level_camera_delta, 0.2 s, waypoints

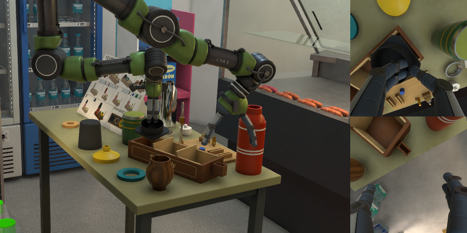R 186 505 1513, 0 100 0, 99 0 13, 126, tips 0 -75 146, 12 74 147, -12 74 147. L -56 529 1796, -1 100 8, -8 -8 99, 0, tips 0 9 144, 12 -7 147, -12 -7 146. Base. Camera 666, 1 28 96, 100 -5 0

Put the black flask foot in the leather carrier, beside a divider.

R500499500500500500500 L500504502500499500501t500488495i500512494m500513494 B500501500
